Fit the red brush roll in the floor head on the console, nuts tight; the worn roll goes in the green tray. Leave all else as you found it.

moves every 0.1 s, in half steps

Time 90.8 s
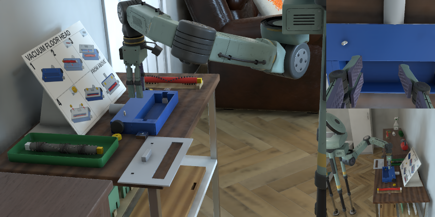C522 R471642656500600499527501596052e511585575

R535500606e446520570
R535500604e456502575
R535500604e463492581
R535500604e467490586
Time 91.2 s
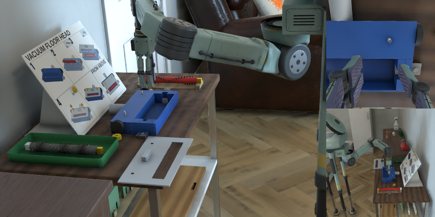C522 R478642676500600499527501596052e501586592

R535502606e470492589
R537502604e475494592
R537500604e482492593
R535500604e485502595
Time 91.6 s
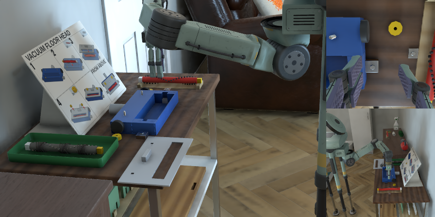C522 R487643702500600499527501596052e495584613

R534500602e482528598
R533500599
R526500580
R521500558
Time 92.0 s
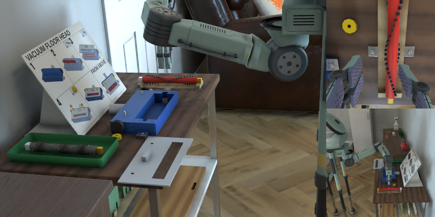C522 R493642721500600499527501596052e493588633

R510502528
hold
hold
hold
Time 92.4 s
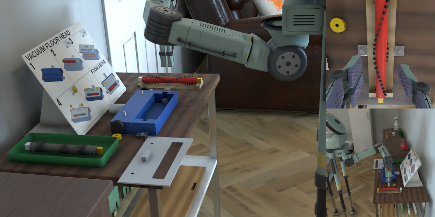C522 R495643726500600500527500596052e493589636

R494522502
R491546503
R494564502e492528501
R498568501e492530501
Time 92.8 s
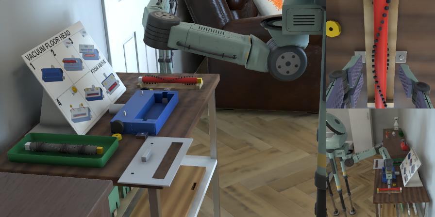C522 R494651727500600500527500596052e492593637

R500556500e494524500
R500538500e496516499
R500518500
hold
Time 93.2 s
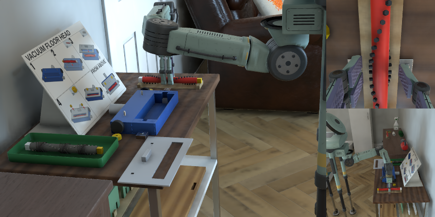C522 R494660727500600500527500596052e491597637

hold
R500500500500500500460
R500500500500500500460
R500500500500500500460
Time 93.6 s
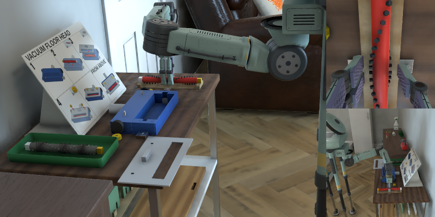C522 R494660727500600500527500596045e491597637

R500500500500500500460
R502500499500500500463
hold
R500500500
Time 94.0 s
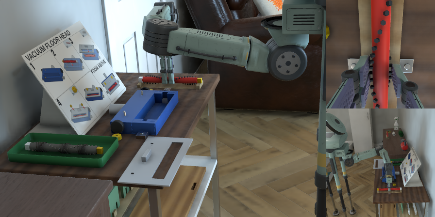C522 R494660727500600500527500596030e491597636

hold
hold
hold
R500476500
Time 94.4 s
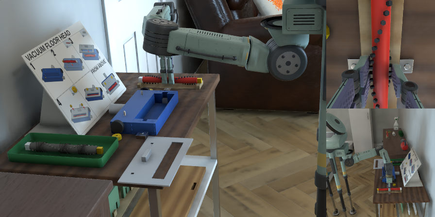C522 R494660727500600500527500596030e491597637

R500448500
R498422494500504500500e509464497
R498412484500510500500e511458488
R494434458500526500500e505472460
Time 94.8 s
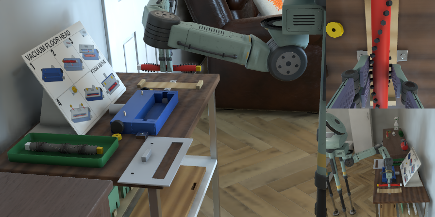C522 R493645725500600500531500595030e492590635

R488466430500544500500e499492432
R485488414499554498500e497508418
R485496410497556499500e499516418
R486500412497556499500e502520421
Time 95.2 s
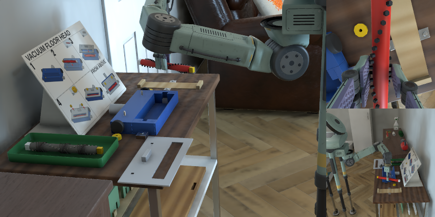C522 R491641708500600500563500578030e492591618

R485502416499556498500e506522421
R485500414500556500500e510522420
R486500414498554501500e513524423
R486500412498556501500e519518423
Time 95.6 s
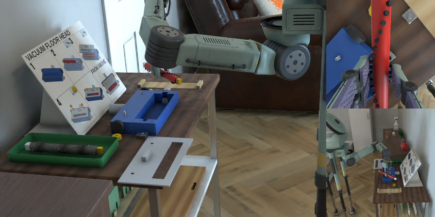C522 R487641690499600501589500546030e494596601

R484502412497556499500e531496419
R484500412499556498500e536494422
R487498415500554500500e534508429
R486502412498556501500e543500423
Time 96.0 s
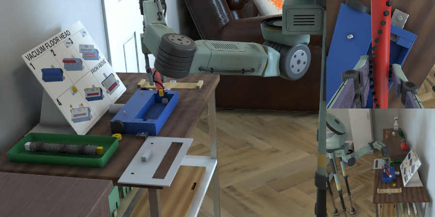C522 R484641671500600501600500505030e501597583

R486508418498554501500e542498434
R488532436497542499500e529522450
R492554460499526498500e516536467
R498552482500512500500
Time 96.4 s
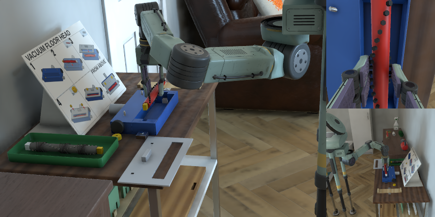C522 R482647657501600500597500475030e508601572

R501532496
R500514500
hold
hold
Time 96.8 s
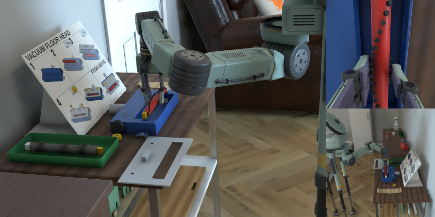C522 R482652656500600500596500473030e508603571

hold
R500502500
R500506500
R500508500
R500508500
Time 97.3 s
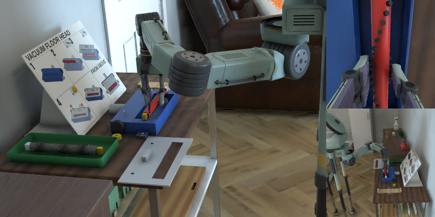C522 R482653656500600500596500473030e508604571

R500508500
R500508500
R500510500
R500510500
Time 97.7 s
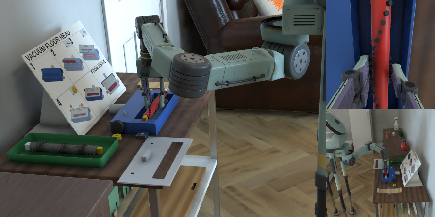C522 R482655656500600500596500473030e508605570

R500508500
R500508500
R500508500
R500508500
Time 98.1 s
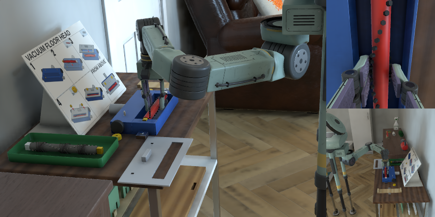C522 R482657656500600500596500473030e508606570

R500508500
R500508500
R500506500
hold
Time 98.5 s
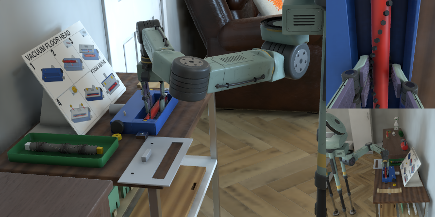C522 R482659656500600500596500473030e508607570

hold
R500502500500502500510
R500502500500502500508
hold
hold
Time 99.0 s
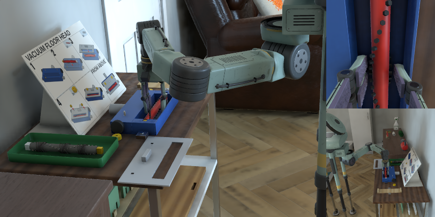C522 R482659656500600500596500472038e508608570

R500496500
R500484500
R500468500
R501446496e504470501
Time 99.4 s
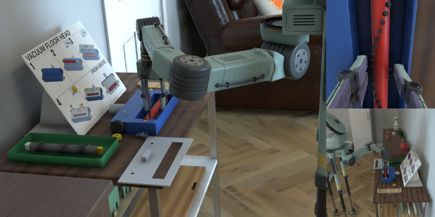C522 R482656656500600500596500473038e508606570

R499432485e511460496
R496442453e530470472
R494462422e558462448
R490480400e573472436
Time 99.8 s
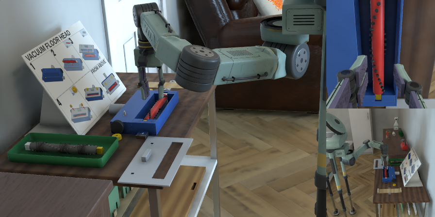C522 R481644647500600500596500472038e515598564

R491494395e570498439
R492500393e570512441
R492500393e578486449
R491500395e575482459
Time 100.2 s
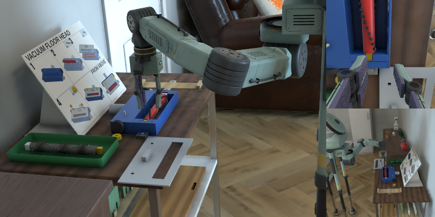C522 R479643624500600501596500472038e531597552

R490500393e568500463
R492502393e561514468
R492500394e556516472
R492502394e558498477
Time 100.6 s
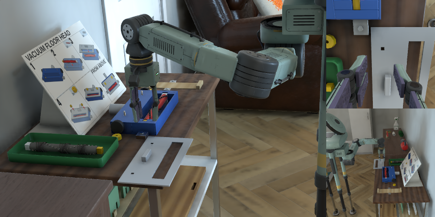C522 R477643601500600501596500472038e546599544

R491506403e556480484
R493516426e539488490
R497522455
R498516482
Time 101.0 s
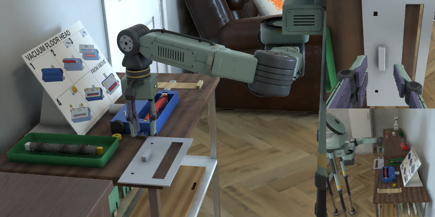C522 R476646585500600501596500472038e554598541

hold
hold
hold
hold
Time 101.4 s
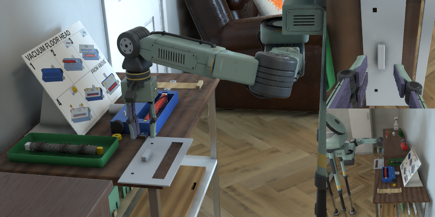C522 R476647584500600500596500472038e554598541

R500522500
R502542499
R502558499
R500560500e501524496
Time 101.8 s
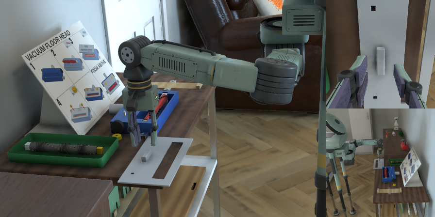C522 R476654584500600500596500473038e554603540

R500552500
R500532500
R500516500
hold
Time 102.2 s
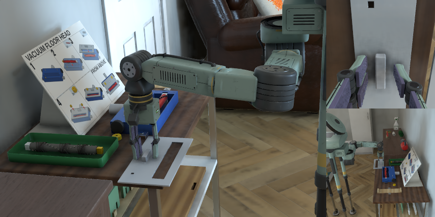C522 R476662584500600500596500472038e555606540

hold
R500500500500498500462
hold
R500500500500500500500
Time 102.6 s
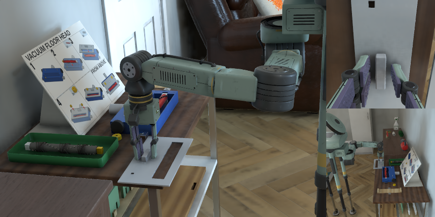C522 R476662584500600500596500473026e555606540

hold
hold
hold
hold
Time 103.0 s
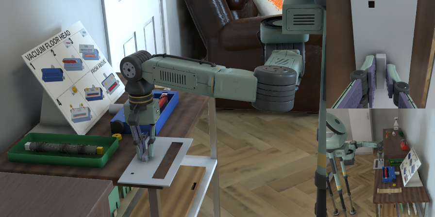C522 R476662584500600500596500473014e555606540

hold
hold
hold
R500474500
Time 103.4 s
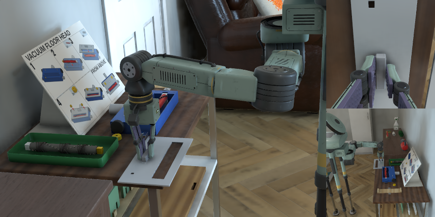C522 R476662584500600500596500473013e555606540

R500446500
R500418500e497454510
R499406509e494446513
R495424540e474456518
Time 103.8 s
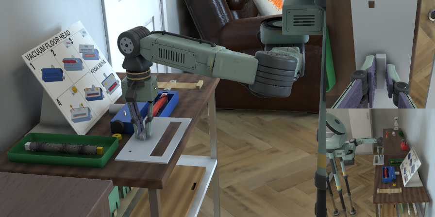C522 R476644586499600500596501473013e554598541

R490454574e455468522
R489480595e442476527
R489494606e435482532
R487498608e432482537
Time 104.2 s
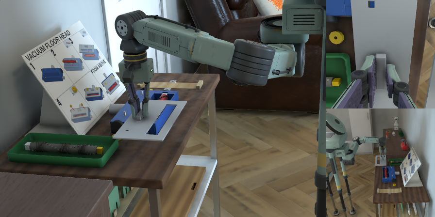C522 R474640604500600500596500473013e543592547

R487500608e430484542
R488500604e432482547
R487500608
R487500608
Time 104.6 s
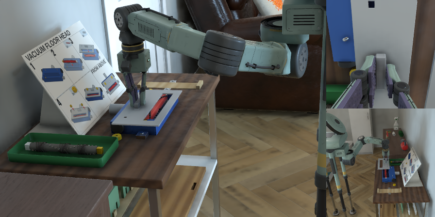C522 R471640630500600500596500473013e527588557

R487500608e433484564
R489498606
R489500606
R488514593e447498565
